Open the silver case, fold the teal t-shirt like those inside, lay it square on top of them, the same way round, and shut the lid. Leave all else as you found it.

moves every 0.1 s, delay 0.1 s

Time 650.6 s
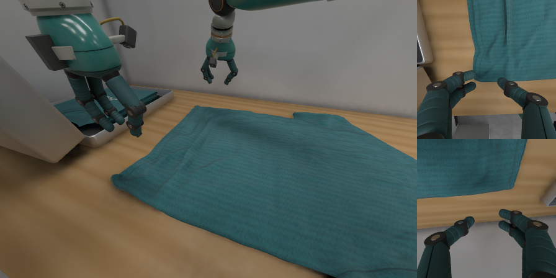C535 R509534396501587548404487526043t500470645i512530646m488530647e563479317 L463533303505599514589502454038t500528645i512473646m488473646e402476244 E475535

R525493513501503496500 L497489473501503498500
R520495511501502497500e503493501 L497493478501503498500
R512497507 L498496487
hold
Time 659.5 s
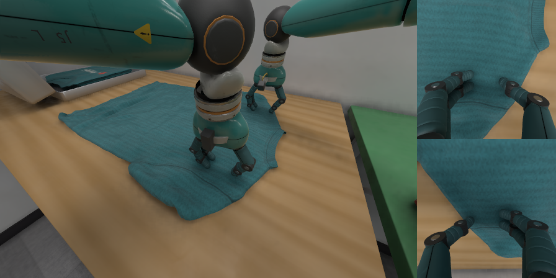C538 R546562372508599515413500549043t500470645i512531646m488530647e581490302 L508562303510598518587501451044t500531645i512470646m488469647e432494268 E485538

R508503496 L507502496
R509502495 L509501495
R510502495i500498501 L509501495m500502500
R510502495 L509501495m500503500
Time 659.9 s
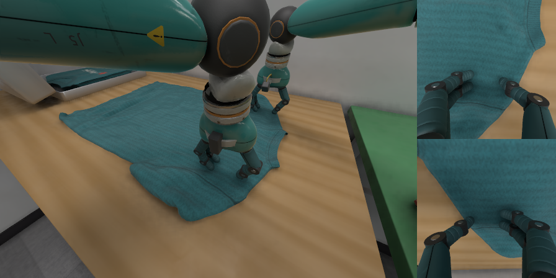C538 R549562370508599515413499549044t500470645i512532646m488530647e585489301 L510562301509598518587501451045t500531645i512470646m488468647e434494268 E485538

R510502495i500497501 L509501495
R509502495 L509501495m500504500
R509502495i500496500 L509501496
R509502495i500496500 L509501496m500504500
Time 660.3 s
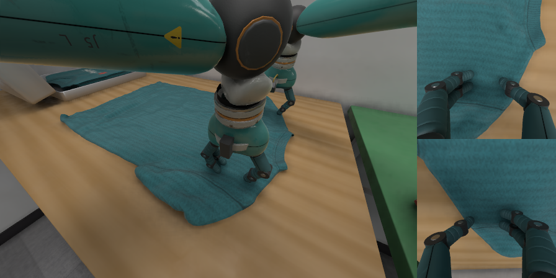C538 R553562368508599515413499549044t500470645i512531647m488530647e590489300 L514562299509598518587501451044t500531645i512470646m488469647e437495269 E485538

R510502494i500496500 L509501495499500499500m500504500
R510502494i500496500 L509501495
R510502495 L509501495
R510502495 L509501495
